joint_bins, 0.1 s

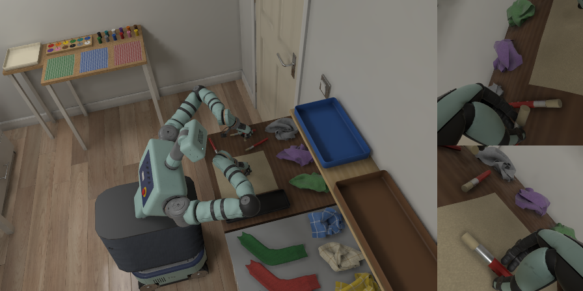R joints 132 54 -80 131 104 -109 140, 510 -26 774, 0 2 -100, 100 6 0, 18, tips 12 23 105, 18 53 105, 3 54 105. L joints 116 76 -58 126 106 -109 84, 581 164 831, 10 25 -96, -93 38 0, 8, tips 12 -27 104, 18 -49 105, 4 -46 105. Torso joints 12. Base. Camera 284 -1055 2262, 8 64 -76, 97 -22 -9

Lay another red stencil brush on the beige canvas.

128 128 128 128 128 128 128 62 128 129 128 128 128 128 128 128 128 128 128 128 128 128 128 128 0 128 128 128 128 128 128 128 128 128 128 128 128 128
